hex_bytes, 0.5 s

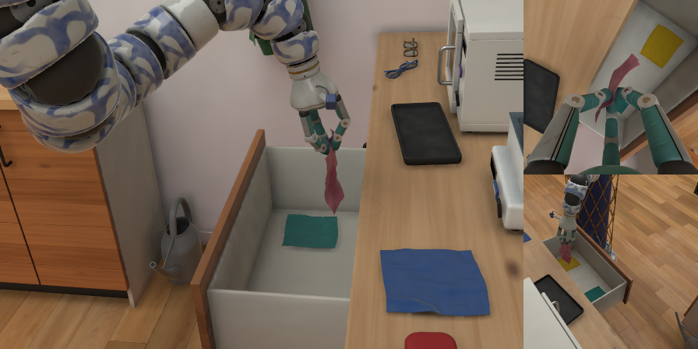R 85 563 1059, 26 96 -6, -95 27 18, 3, tips 0 -7 146, 8 7 147, -9 7 147. Camera 1557, -4 50 86, 100 8 0

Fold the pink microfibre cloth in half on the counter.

80A52DA916408007F4FFF800800800800800800800800800
